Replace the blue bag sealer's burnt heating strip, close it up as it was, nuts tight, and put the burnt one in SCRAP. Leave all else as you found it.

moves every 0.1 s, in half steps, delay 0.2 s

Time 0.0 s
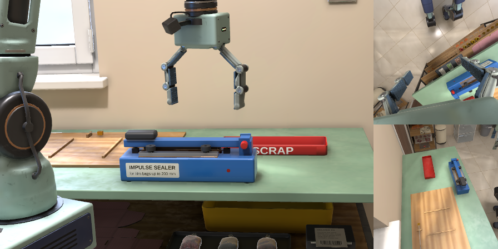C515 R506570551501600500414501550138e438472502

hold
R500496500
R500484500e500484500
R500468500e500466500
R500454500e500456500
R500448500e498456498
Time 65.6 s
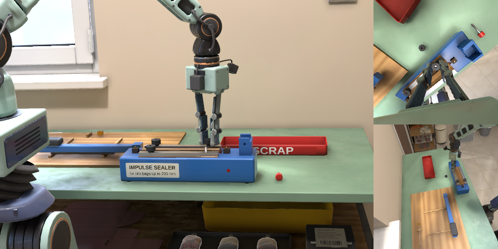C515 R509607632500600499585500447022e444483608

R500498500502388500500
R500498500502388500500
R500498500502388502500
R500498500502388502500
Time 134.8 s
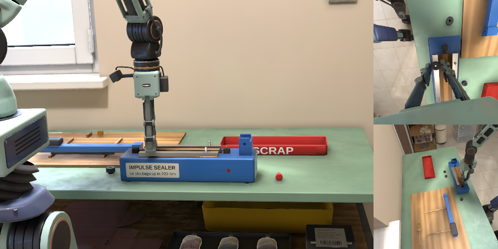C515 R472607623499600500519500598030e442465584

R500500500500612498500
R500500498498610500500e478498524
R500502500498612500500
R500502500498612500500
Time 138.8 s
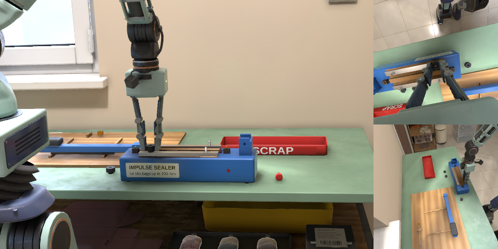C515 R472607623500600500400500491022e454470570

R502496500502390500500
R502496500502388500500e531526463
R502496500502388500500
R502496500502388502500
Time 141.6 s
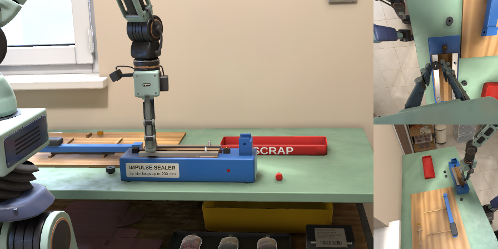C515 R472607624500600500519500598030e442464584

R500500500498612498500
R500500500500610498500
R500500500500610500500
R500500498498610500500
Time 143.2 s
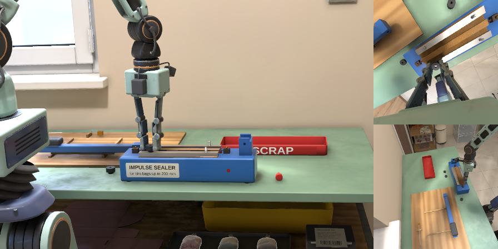C515 R472606623500600500590500457022e430464597

R500498500500454500500
R500498500500408500500
R500498500502388500500e527496469
R500498500502388500500
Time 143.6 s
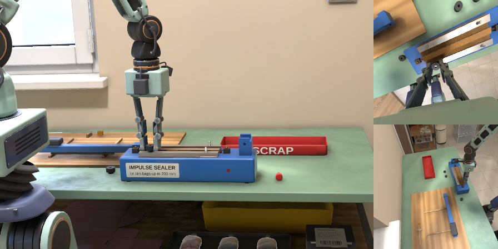C515 R472606624500600500599500488022e432464595

R502498500502388500500
R502498500502386500500e529500465
R502498500502386500500
R502498500502390502500
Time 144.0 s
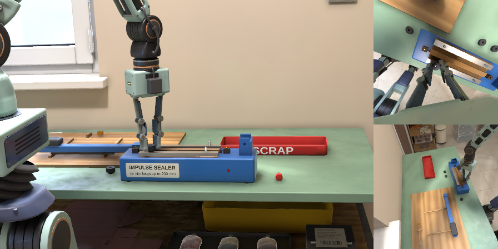C515 R472606624500600499574501567022e437464589

R502498500502390502500
R502498500502388502500
R502498500502388500500e529506463
R502498500502390500500
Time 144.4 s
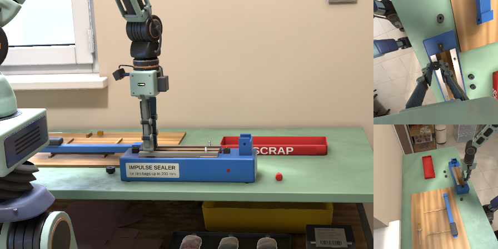C515 R472606624500600499500501600022e443465583

R502498500504390502500
R502498500502388502500
R502498500502386502500
R502498500502388502500
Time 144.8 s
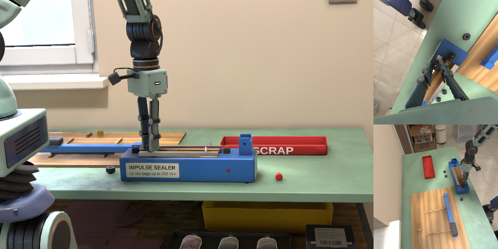C515 R472607623500600499426501567022e449467576

R502498500502390502500e532516461
R502498500502388502500
R502498500502390502500
R502498500502388500500e531522463
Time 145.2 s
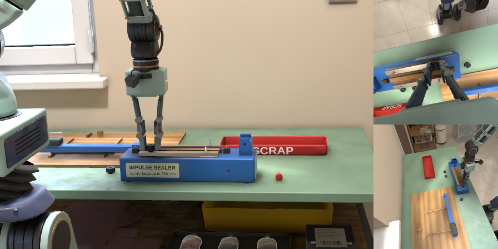C515 R472607623500600499400500490022e455470569

R502498500502388500500
R502498500502390502500
R502496500502388502500
R502496500502388500500e527528465
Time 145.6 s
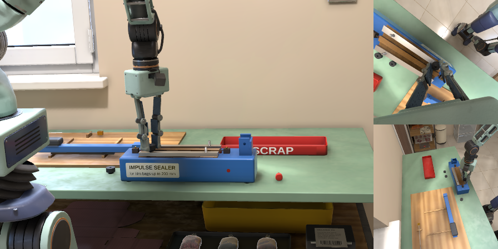C515 R472607623500600499441500420022e461475562

R502496500502388500500
R502496500502396500500
R502496500502428500500
R502496500502474500510
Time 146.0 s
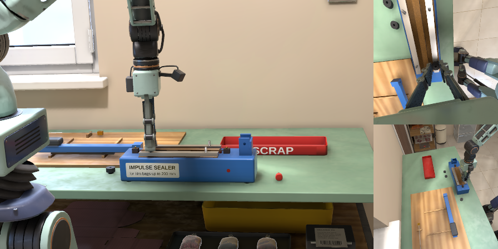C515 R472607624500600499518499402022e467481556

R502496500500536500508e494492503
R500498500500586500500
R496502500500608500500
R498502500500612500500e475472529
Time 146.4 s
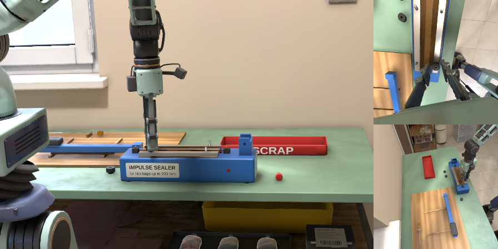C515 R472606624500600500501500400030e466480557

R498500500500612502500
R498500500498614502500
R500500500498614500500e473476533
R500500500498610500500
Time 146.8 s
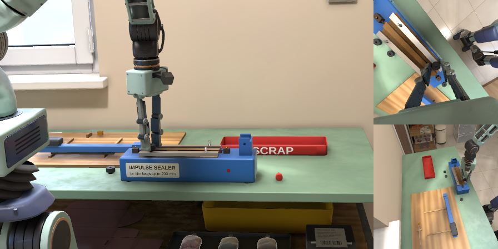C515 R472606624500600500426500433030e460474564

R500500498498612500500
R500500500498612500500
R500500500500612500500e473484529
R500500500500612500500
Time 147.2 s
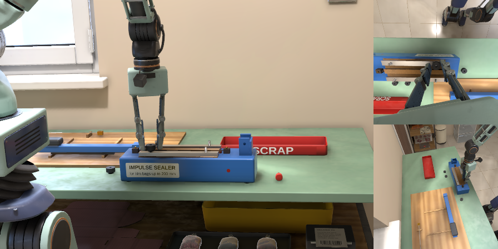C515 R472606623500600500400500509030e454469571

R498500498498612500500
R498500500498610500500e475488531
R500500502498610500500
R500500500498612500500
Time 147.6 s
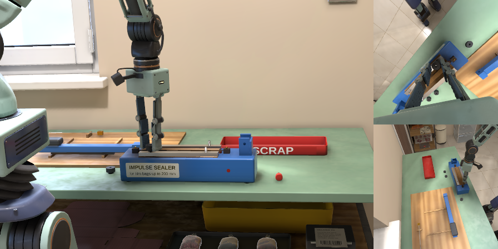C515 R472606624500600500440500580030e448466577

R500500500498610500500
R500502500500610500500e476494524
R500500500500610498500
R500500500498612500500
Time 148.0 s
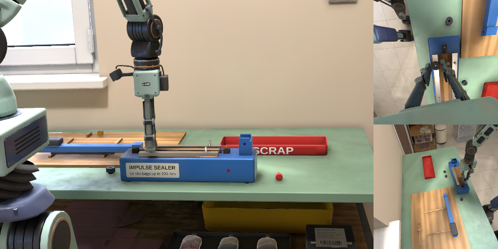C515 R472606624500600500519500598030e442464583

R500500500498612500500
R500502500498610500500e478498524
R500500500498612500500
R500500500498610500500
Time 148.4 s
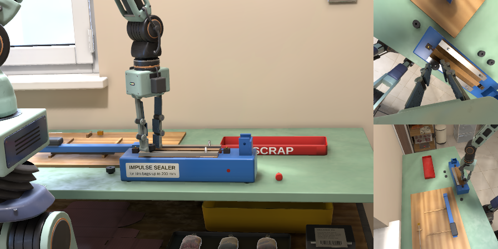C515 R472606624500600500586500551030e437464589

R500500500498612500500
R500500500498606498500
R500500500500572498500
R498500500500534500486
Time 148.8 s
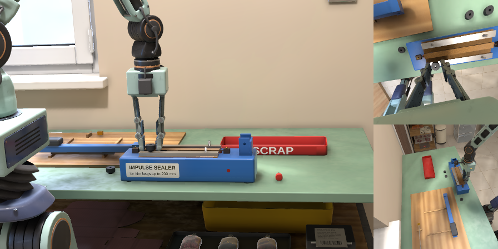C515 R472606624500600500596500473030e431464596

R500500498500512500500
R500500500500506500500
R500498500
hold
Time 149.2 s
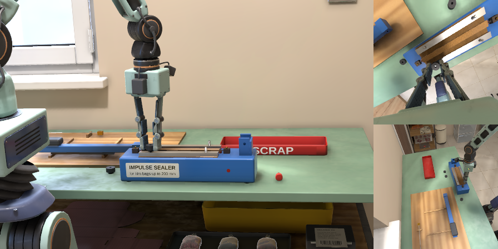C515 R472606623500600500590500457023e430464597

hold
R500498500500500500491
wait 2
R500498500500452500500e514498483
R500498500500406500500
R502498500502390500500
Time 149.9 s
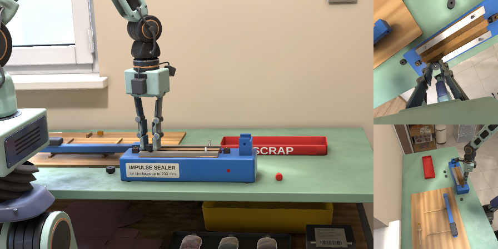C515 R472606623500600500592500460022e431464596

R502498500502388500500
R502498500502388500500
R502498500502386500500e531500465
R502498500502388502500
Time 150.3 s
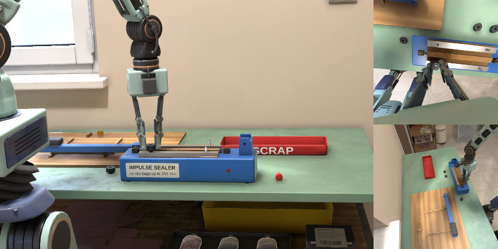C515 R472606623500600499592500539022e436464590

R502498500502390502500
R502498500502388500500
R502498500502386500500
R502498500502388502500e529506465
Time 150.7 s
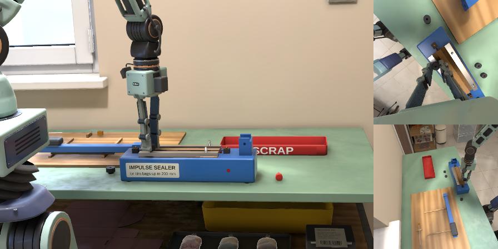C515 R472606623500600499532501595022e442464584

R502498500502388502500
R502498500502388502500
R502498500502388500500e530510461
R502498500504388502500
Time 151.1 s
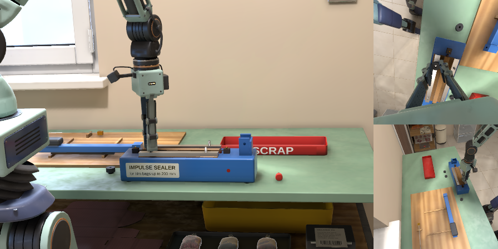C515 R472606623500600499451501587022e447466578

R502498500502388502500
R502498500502388500500
R502498500502388502500
R502498500502386502500e531520463
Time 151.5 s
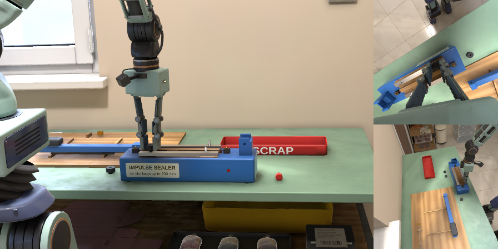C515 R472606623500600499402500522022e453469571

R502496500502386500500
R502496500502388500500e531524463
R502496500502388500500
R502496500502390500500
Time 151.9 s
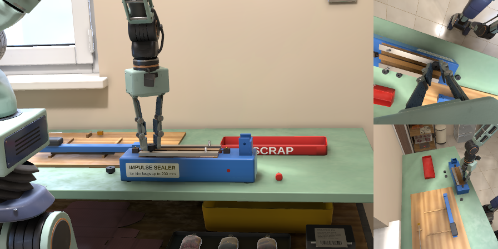C515 R472606623500600499419500441022e460474564

R502496500502390500500e527530465
R502496500502388500500
R502496500502394502500
R502496500502428500500
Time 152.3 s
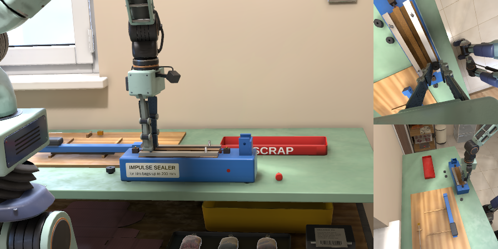C515 R472606623500600499488499401022e465480557

R502496500502474500510
R502496500500534500508
R500498500500586500500e483478516
R498502500500608500500
